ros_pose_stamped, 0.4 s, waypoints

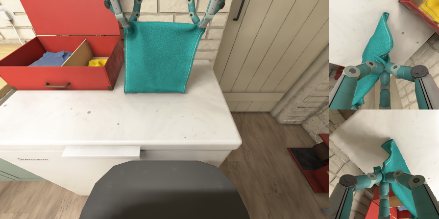R 544 -98 271, 21 16 -96, -50 86 3, 5, tips 0 -12 144, 9 5 142, -8 5 143. L 544 100 271, 21 -15 -97, 50 86 -3, 4, tips 0 11 143, 8 -4 142, -10 -3 143. Base. Head 0 48. Camera 104 0 400, 67 0 -75, 0 -100 0
right_pose: {position: {x: 0.5440, y: -0.0985, z: 0.2706}, orientation: {x: -0.256, y: 0.957, z: 0.049, w: 0.124}}
right_gripper: {position: 0.0051}
right_thumb: {thumb_x: 0.0000, thumb_y: -0.0121, thumb_z: 0.1438}
right_index: {index_x: 0.0086, index_y: 0.0045, index_z: 0.1423}
right_middle: {middle_x: -0.0085, middle_y: 0.0050, middle_z: 0.1428}
left_pose: {position: {x: 0.5438, y: 0.0997, z: 0.2708}, orientation: {x: 0.256, y: 0.958, z: -0.047, w: 0.123}}
left_gripper: {position: 0.0036}
left_thumb: {thumb_x: 0.0000, thumb_y: 0.0106, thumb_z: 0.1432}
left_index: {index_x: 0.0078, index_y: -0.0040, index_z: 0.1421}
left_middle: {middle_x: -0.0096, middle_y: -0.0030, middle_z: 0.1434}
base: {forward: 0.0000, left: 0.0000, turn_left: 0.000}
head: {pan: 0.001, tilt: 0.839}

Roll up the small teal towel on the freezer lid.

right_pose: {position: {x: 0.5079, y: -0.0994, z: 0.2363}, orientation: {x: -0.256, y: 0.959, z: 0.053, w: 0.113}}
right_gripper: {position: 0.0117}
right_thumb: {thumb_x: 0.0000, thumb_y: 0.0076, thumb_z: 0.1317}
right_index: {index_x: -0.0140, index_y: -0.0084, index_z: 0.1245}
right_middle: {middle_x: 0.0156, middle_y: -0.0091, middle_z: 0.1237}
left_pose: {position: {x: 0.5076, y: 0.0994, z: 0.2363}, orientation: {x: 0.257, y: 0.961, z: -0.059, w: 0.079}}
left_gripper: {position: 0.0128}
left_thumb: {thumb_x: 0.0000, thumb_y: -0.0073, thumb_z: 0.1321}
left_index: {index_x: -0.0153, index_y: 0.0087, index_z: 0.1249}
left_middle: {middle_x: 0.0152, middle_y: 0.0089, middle_z: 0.1244}
base: {forward: -0.0001, left: 0.0000, turn_left: 0.000}
